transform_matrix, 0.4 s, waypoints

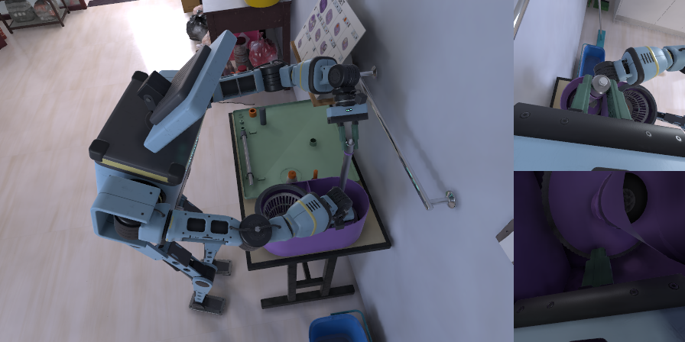R 624 -7 803, 6 12 -99, 95 29 9, 0. L 629 59 1177, 16 -68 -71, -97 -24 1, 24. Base. Camera 511 -683 1959, -15 62 -77, 99 14 -7
right matrix: -0.295 0.953 0.061 0.624 0.951 0.287 0.118 -0.007 0.095 0.092 -0.991 0.803; gripper: 0.000
left matrix: 0.178 -0.971 0.160 0.629 -0.689 -0.239 -0.684 0.059 0.702 0.011 -0.712 1.177; gripper: 0.024
base: 0.000 0.000 0.000

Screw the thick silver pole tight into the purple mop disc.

right matrix: -0.296 0.953 0.061 0.624 0.951 0.287 0.118 -0.007 0.095 0.092 -0.991 0.801
left matrix: -0.048 -0.997 -0.065 0.629 -0.698 0.080 -0.712 0.058 0.715 0.011 -0.699 1.176; gripper: 0.000
